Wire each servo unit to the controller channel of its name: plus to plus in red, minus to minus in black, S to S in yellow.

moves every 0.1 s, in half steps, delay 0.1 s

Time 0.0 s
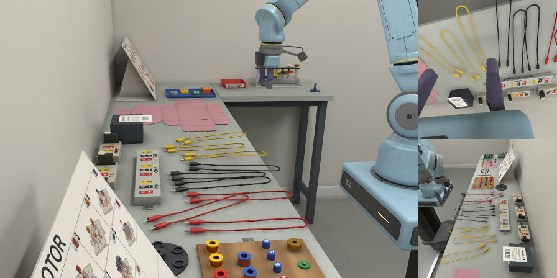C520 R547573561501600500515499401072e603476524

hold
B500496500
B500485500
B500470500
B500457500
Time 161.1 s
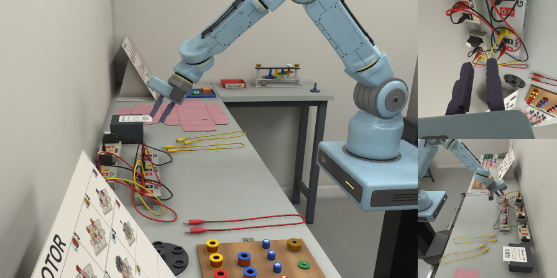C520 R471590527452584473586551507018e558496529

R528516601453582485500
R530520603455582487500
R531530609455582487500
R532542612455580485500
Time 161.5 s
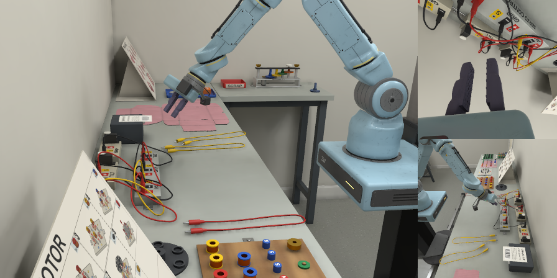C520 R477593549445580475573532440018e559494541

R529558611462570488500
R526574605470554490500
R517580582483532495500e455550547
R508582553493514497500e450556530
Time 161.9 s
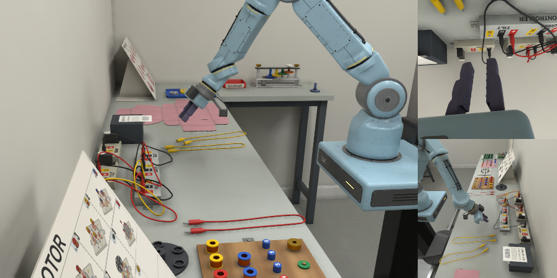C520 R483605572441579482533503406018e554498555

R504570528e458550519
R500544512
R501522504
R500510500
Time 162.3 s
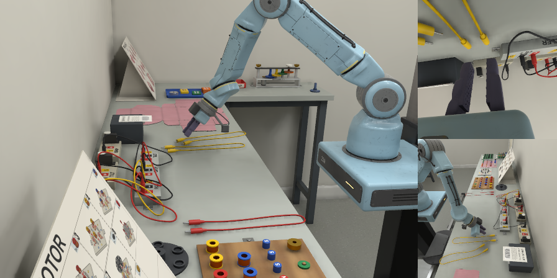C520 R484619580441579483527500404018e546508560

hold
hold
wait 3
R500498498
hold
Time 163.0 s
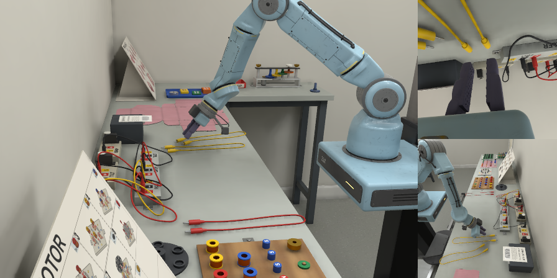C520 R484620580441579484527500404018e545509560

hold
hold
R477516493500498500500
R457532484500496500500
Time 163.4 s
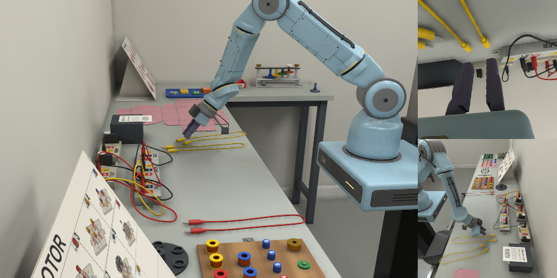C520 R484620580441579484527500404018e545509560

R453540483500496500500
R461536486
R478534491500498500500
R491530495
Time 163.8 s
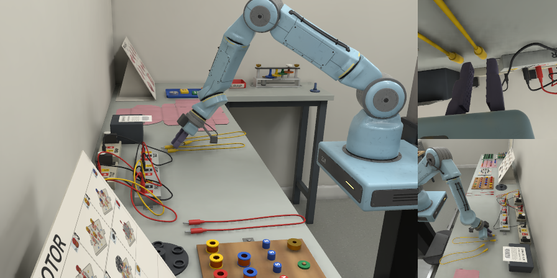C520 R475629577441579482530500405018e539517560

R498516500
R500506500
hold
hold
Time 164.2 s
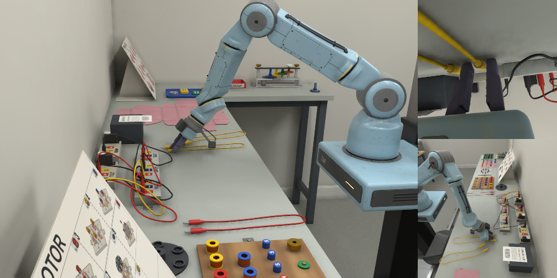C520 R474632576442579482530500405018e537521560

R500500500500500500482
hold
hold
hold
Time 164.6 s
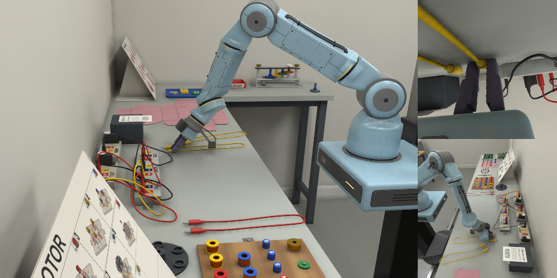C520 R474632576442579482530500405011e537521560

hold
hold
R500488500498502500500
R500474500492506501500
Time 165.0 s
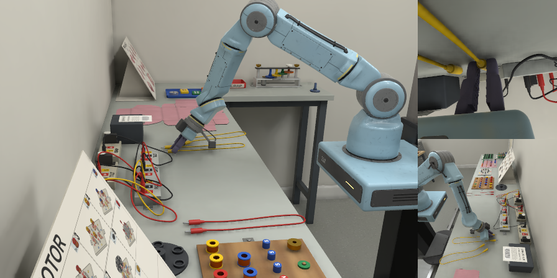C520 R474632576442579482530500405010e537521560

R498456498472526500500e521470521
R495446497449548498500e532464538
R495444495437560498500e536464547
R493446495433564498500
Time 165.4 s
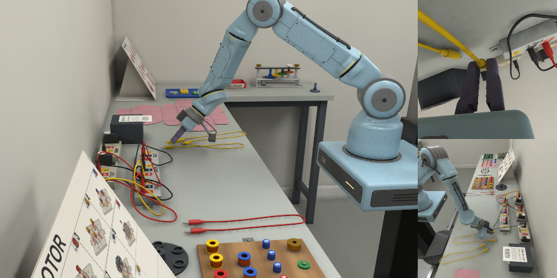C520 R474622576437574477505474404010e542515564

R491450493431564497500
R491454495431564497500
R491456495431566499500
R489458494431566499500
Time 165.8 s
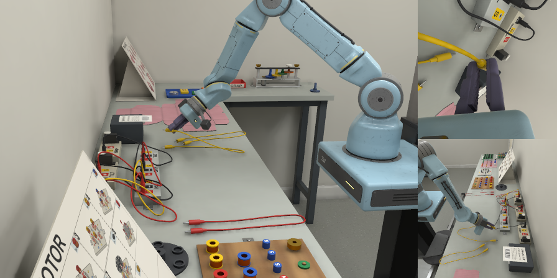C520 R472611575426563476462432438010e549509574

R489462492430564495500e521484515
R487462492430562493500
R484464486427560489500
R483468484427558485500
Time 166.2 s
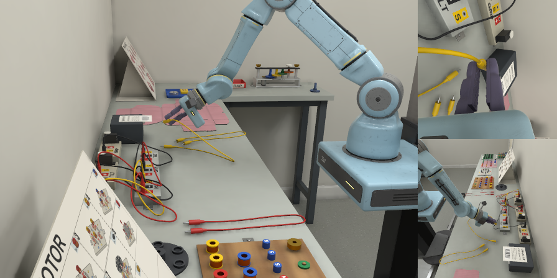C520 R469602573419556483443418504010e554505578

R479474481427556483500
R476480477427556485500
R472496474425556485500
R471514472427556485500e480522503
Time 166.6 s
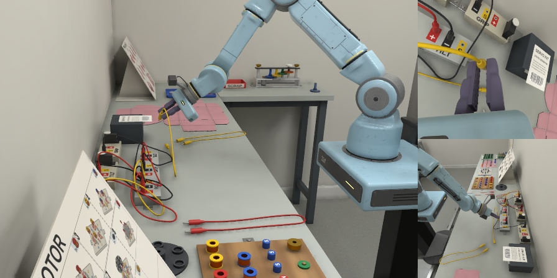C520 R464597568419558487451446568010e557504582

R472534476427556483500
R479550479433552484500e471550525
R486562488456534491500e471562537
R489564492481514497500e470560531
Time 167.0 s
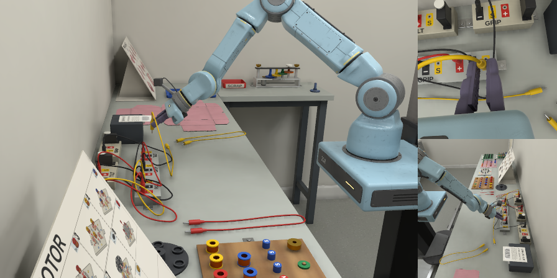C520 R459606563422561489482495598010e552512585

R493550495
R498530498
R500512500500500500500
hold
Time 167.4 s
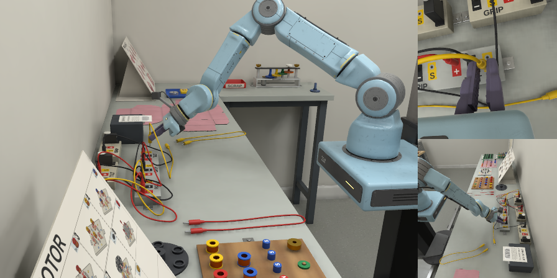C520 R458615562422561488485500599010e547521590

hold
hold
hold
R496508499498500500500
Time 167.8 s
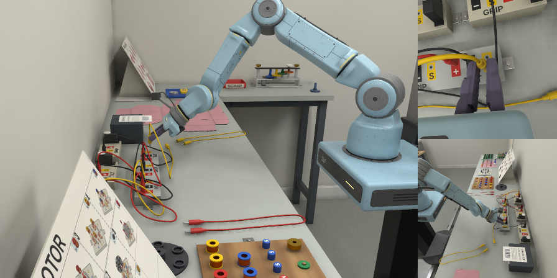C520 R457615562422561488485500599010e547522590

R490516498
R483516497
R481510497
R481506497
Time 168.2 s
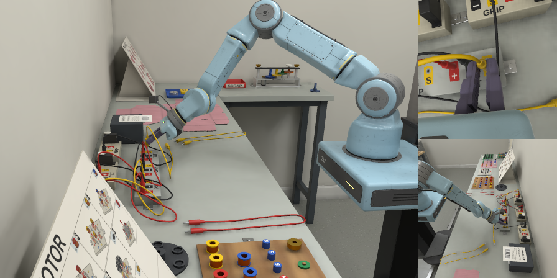C520 R455618562422561488485501599010e545525590

R485504496
R491506497
R498508500
R500516502
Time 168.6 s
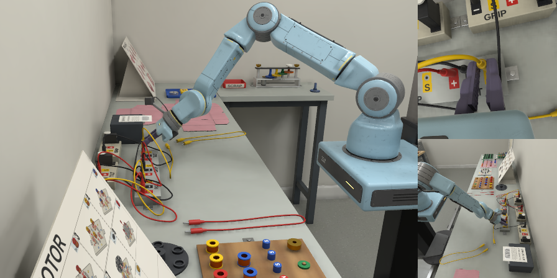C520 R452619561422561488485501599010e543527589

R500522500
R500530500
R500532500
R500530500
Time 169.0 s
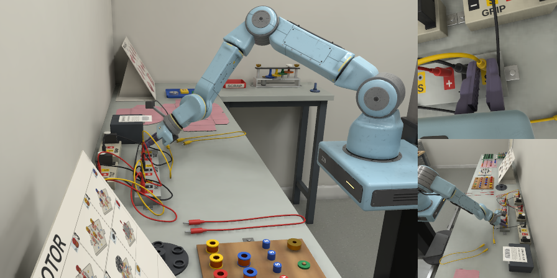C520 R452622561421560488485500599010e542530590

R502520498
R502514498
R502508498
hold
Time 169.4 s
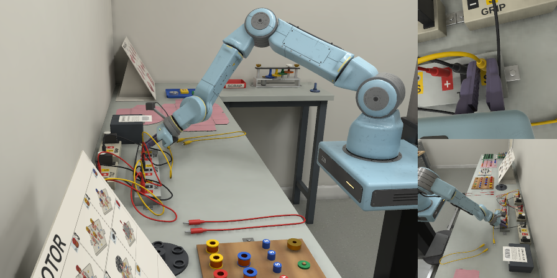C520 R452623561421560488485500599010e542531591

R502506500
hold
hold
R502506498499500496510
R502506498499500496508
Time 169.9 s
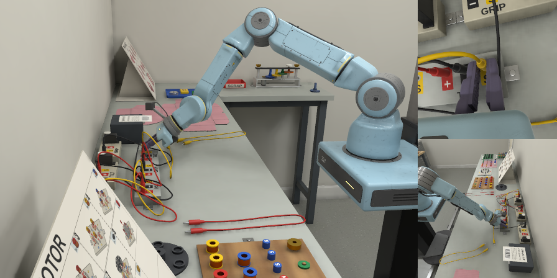C520 R452623561421560488485500599010e542531591

hold
R500502498
R504498499
R508492501
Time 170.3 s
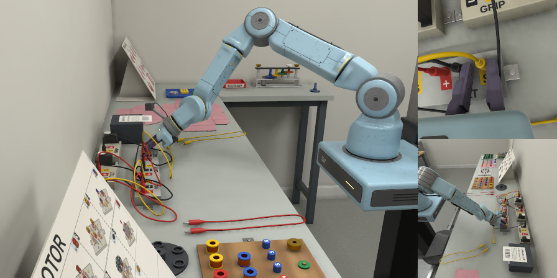C520 R452624561422561488485501599018e542531590

R516480502
R523466505
R530450508508494499500
R530434512519484495500
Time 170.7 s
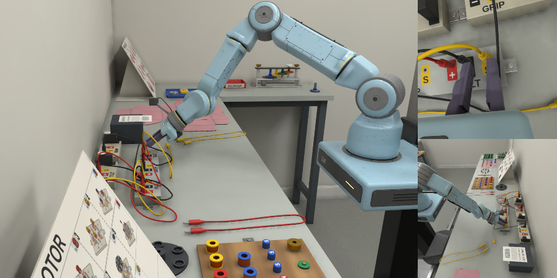C520 R456618562422562488485500599018e545526591

R530428510539470490500
R526438510561456487500
R523450515574448482500
R523456521578444480500
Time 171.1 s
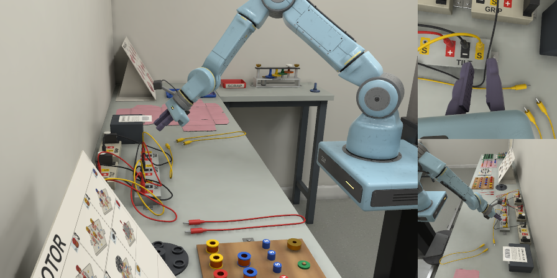C520 R462606564429569490463475590018e552509581

R522470527577442474500
R521496533572446467500
R517518534568450457500e479508426
R513532530569452449500e463530429
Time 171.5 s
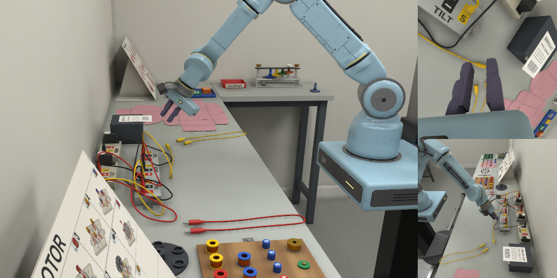C520 R468600571447584508422448536018e554500561

R509544529570452445500e450548425
R506550523568454443500
R503554522561460448500
R501562518550468460500
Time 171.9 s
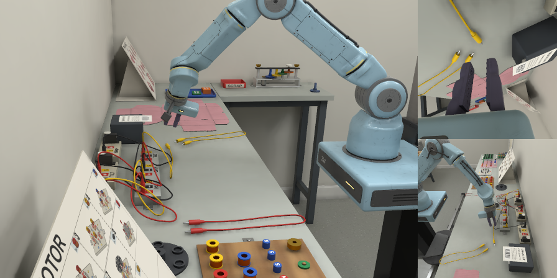C520 R470609577475589539403480484018e545508546

R500558512533478475500
R499540506514490488500
R499522506
R498512502
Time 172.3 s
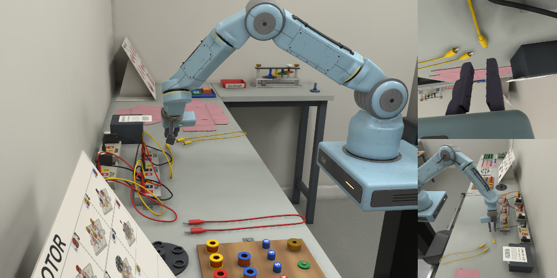C520 R470619579483583553405500469018e537520537

hold
hold
hold
R495516519
R488532538500498500500
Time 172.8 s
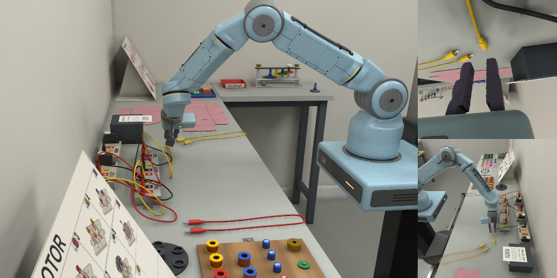C520 R470620580483583553405500469018e536522537

R486540543500496500500
R490536530
R495532517
R497530509
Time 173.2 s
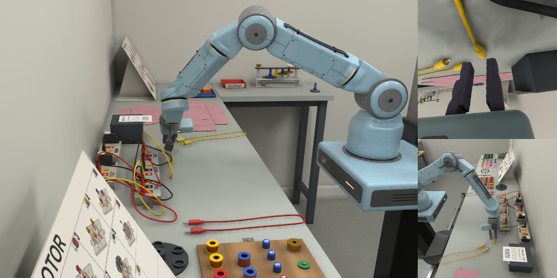C520 R467628587482583552406500467018e532528542

R498518502
R500506500
hold
R502500498502500500482
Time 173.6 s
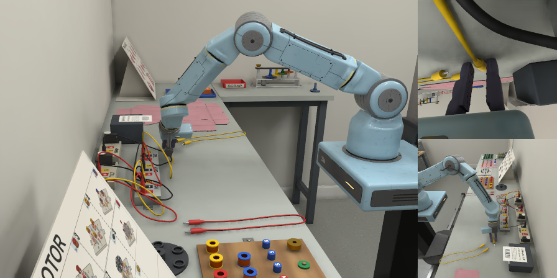C520 R467632588482583553406500467018e531531542

hold
R500500500
hold
hold
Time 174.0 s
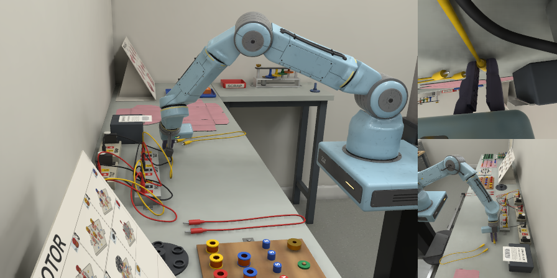C520 R467632588482583553406500467011e531531541

hold
hold
hold
R500488500
R500472498500494500500
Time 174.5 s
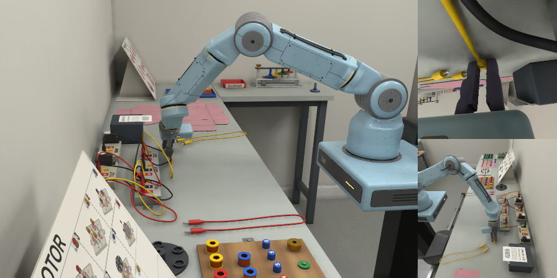C520 R467632588482583553406500467010e531531542

R495448493501468496500
R490430485504438489500e535428531
R487428480505416483500e542424550
R486438476505410483500e544434564
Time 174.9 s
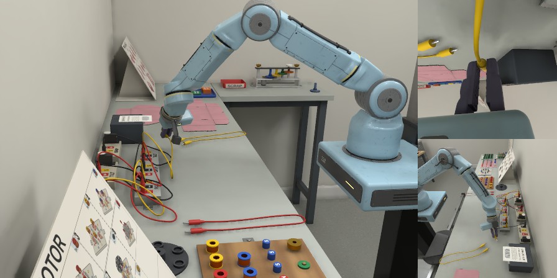C520 R466620586470583547421506439010e535522544

R486450472506414485500e540450573
R486460474504422485500e535466582
R486468474504428485500e530480586
R488474476504432487500e526494587
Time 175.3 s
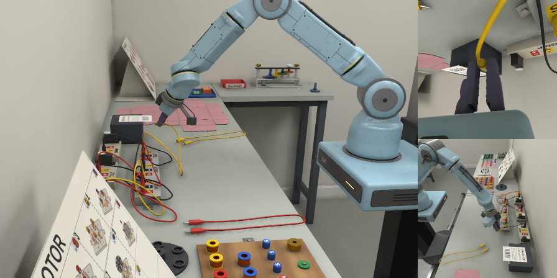C520 R462609580457586526474516405010e544510560

R490474475504436489500e523504585
R490478475502436490500e519514582
R490480473502436488500e512524575
R490484473504436487500e504534568
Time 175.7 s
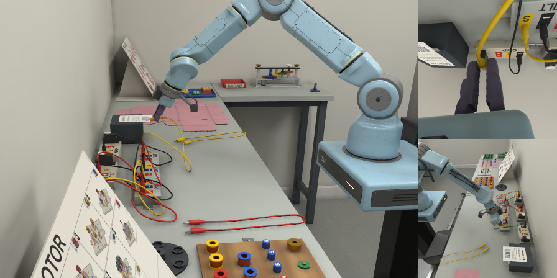C520 R460604574456590507523519404010e549511578

R489484469504432487500e501548569
R491484467504430487500e492564568
R489484467506426487500e485574557
R487482466517422493500e477554520
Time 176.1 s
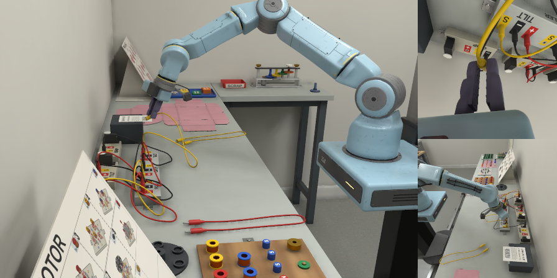C520 R458600567466594490568517429010e549520592

R482482460531416501500e475524482
R479484457543416514500
R476486461550422523500
R474488462555424528500
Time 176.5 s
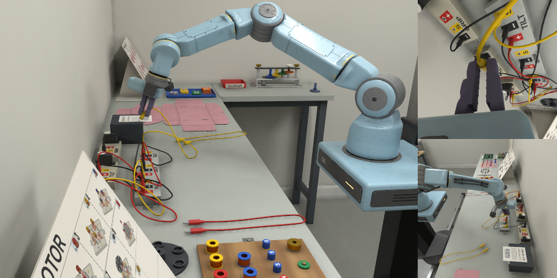C520 R454596559467594494594532487010e545527591

R471490458556426532500
R471492456556424532500e497480466
R471494456553426530500
R469500454553426530500
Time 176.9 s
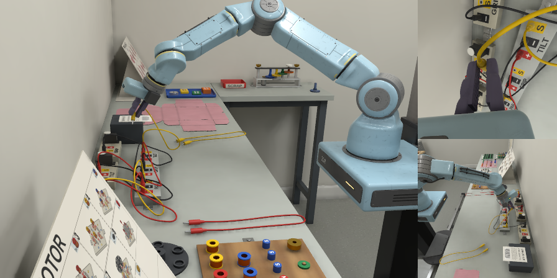C520 R448594550445584507573543554010e543521582

R470504448554424532500
R469510446554424532500e486508476
R469518444551428531500e480526487
R467536442546436525500e471548496
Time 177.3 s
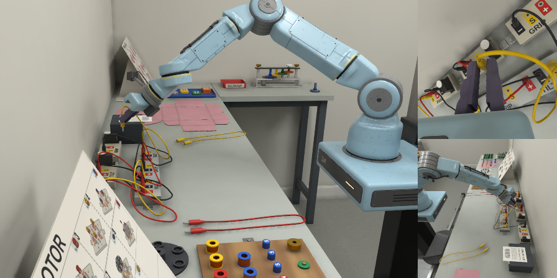C520 R441596539425566500520523595010e541520575

R467552440538446522500e461568498
R472566452523468515500e463574496
R481570469509488507500e469570495
R489558483
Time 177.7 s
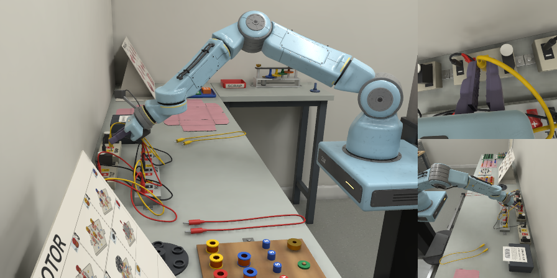C520 R435608527418557488486500599010e534533574

R495534495
R500516500
hold
R500500500
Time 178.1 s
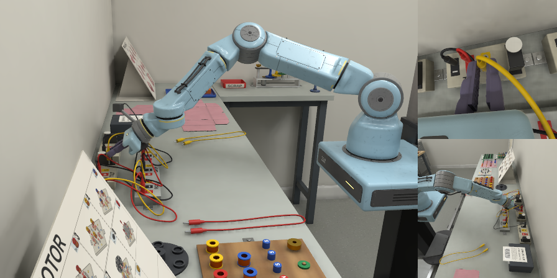C520 R434615526418556488486500599010e531541573

hold
hold
R491508497
R483514495
R477516493
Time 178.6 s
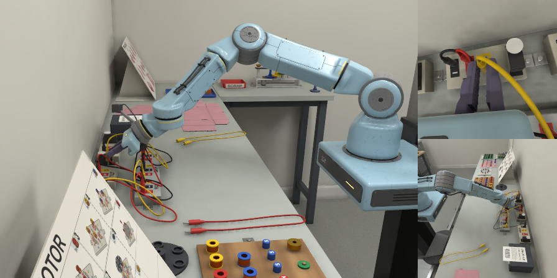C520 R433616526418556488486500599010e530542573

R479512493
R483506493
R487504496
R491504497
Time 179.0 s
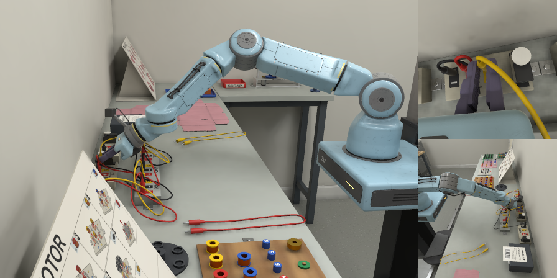C520 R429618524418556488486500599010e528545569

R498508498
R500516500
R500524500
R500532500
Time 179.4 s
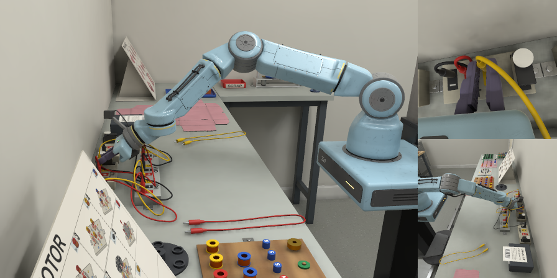C520 R428620524418556488486500599010e528547568

R500534498
R500530498
R500520498
R502512498
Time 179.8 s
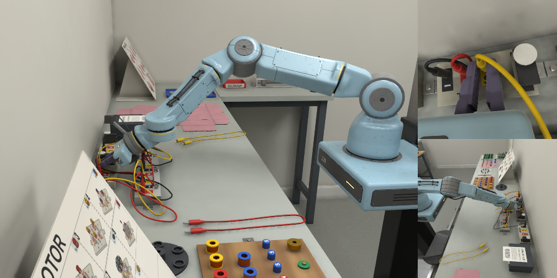C520 R428623524417555488486500599010e527551569

R502506498
hold
hold
R502506498500498498510
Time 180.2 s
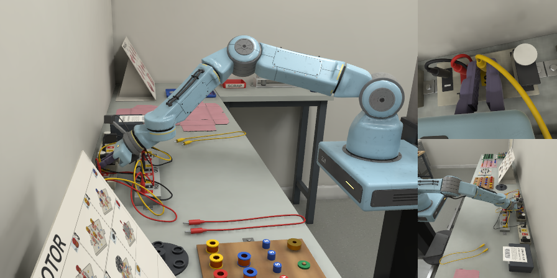C520 R428623524418556488486500599010e527550569

R502506498500498498508
hold
hold
R502500498
R506496497
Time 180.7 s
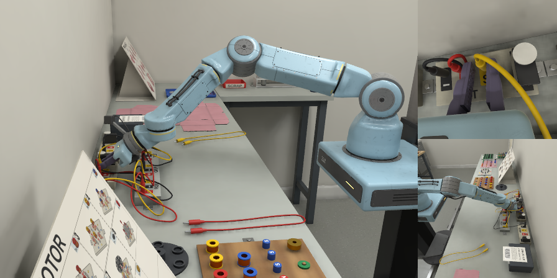C520 R428623524418556488486501599017e527550569

R512490500
R521476503
R529460506
R533440515e524442527
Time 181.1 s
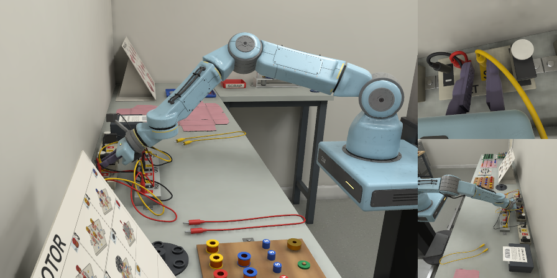C520 R429622525418556488485501599018e528547570

R536424525498502498500e533430533
R547416543487506494500
R560416560474510490500
R566432575450518479500
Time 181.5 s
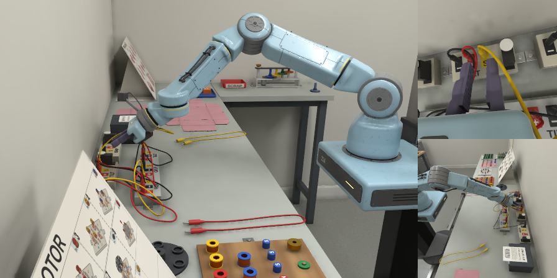C520 R439605530419557487487505599019e536532578

R569448580431526470500
R562464575424530469500
R555474566425528471500e563454541
R550484561427528471500e551440504
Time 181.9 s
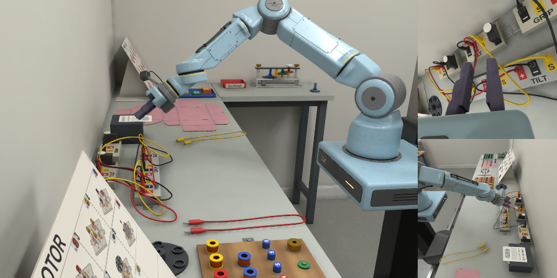C520 R453593547427563473509548587018e552520596

R548486561429528471500e541444492
R546490564431530470500
R547496568434534466500
R549500571437540461500
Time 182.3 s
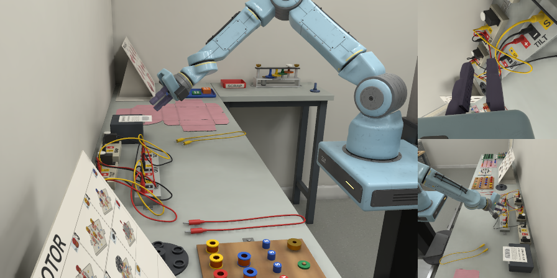C520 R463590560433559456538579547019e561510597

R547506566451544455500e516466473
R542510562460546452500e499458439
R541512558466546453500e489464431
R545518568466548449500e482478438
